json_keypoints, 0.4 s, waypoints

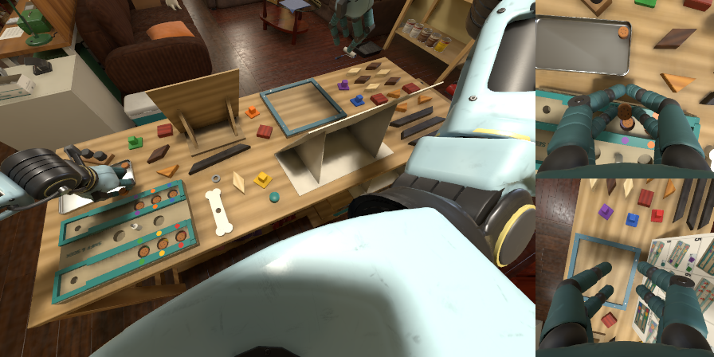R 543 -531 292, 6 -34 -94, -98 -17 0, 32, tips 19 -24 131, 19 24 131, -19 24 131, -19 -24 131. L 520 242 95, 43 4 -90, 9 -100 0, 0, tips 19 8 129, 19 -6 128, -19 -17 131, -19 17 131. Base. Camera 111 -31 558, 43 -23 -88, -47 -88 0
{"right": {"points": [535.4, -490.6, 404.8, 568.6, -526.5, 292.1, 517.1, -535.6, 292.0], "thumb": [18.6, -24.5, 131.1], "index": [18.6, 24.1, 131.0], "middle": [-18.6, 24.1, 131.0], "ring": [-18.6, -24.1, 131.0]}, "left": {"points": [467.9, 237.2, 203.0, 520.5, 232.4, 94.7, 518.7, 252.3, 94.8], "thumb": [18.6, 7.8, 128.8], "index": [18.6, -6.4, 127.8], "middle": [-18.6, -17.2, 131.3], "ring": [-18.6, 17.5, 131.3]}, "base": [0.0, 0.0, 0.000]}

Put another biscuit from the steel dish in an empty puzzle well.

{"right": {"points": [535.8, -490.5, 404.6, 569.4, -526.4, 291.9, 517.4, -535.6, 291.8], "thumb": [18.6, -25.0, 130.9], "index": [18.6, 24.4, 131.1], "middle": [-18.6, 24.4, 131.1], "ring": [-18.6, -24.4, 131.1]}, "left": {"points": [374.5, 188.1, 191.9, 427.2, 184.9, 83.3, 422.3, 210.9, 83.4], "thumb": [18.5, 11.6, 129.7], "index": [18.6, -11.7, 129.9], "middle": [-18.6, -11.2, 129.3], "ring": [-18.6, 11.4, 129.3]}, "base": [0.0, -0.1, 0.000]}
